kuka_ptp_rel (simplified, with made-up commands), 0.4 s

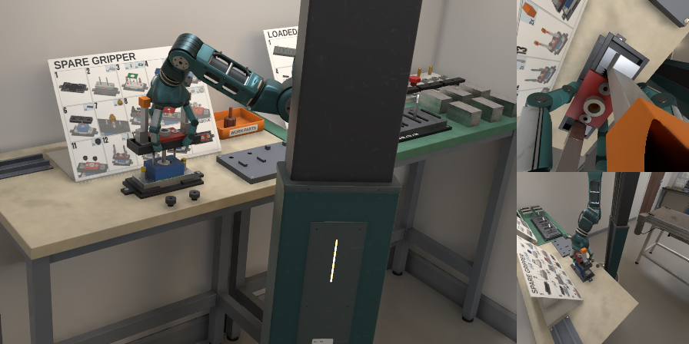R joints -79 3 113 -29 -88 -137, 200 336 125, 0 0 -100, -87 -50 0, 72, tips 0 -47 155, 38 22 154, -36 21 155. Torso joints 836. Base. Camera -1447 372 821, 90 -14 -42, -12 -99 8

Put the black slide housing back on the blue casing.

PTP_REL {A1 0.01, A2 -0.45, A3 -1.58, A4 -0.05, A5 1.78, A6 0.99}
GRIP(57.0)
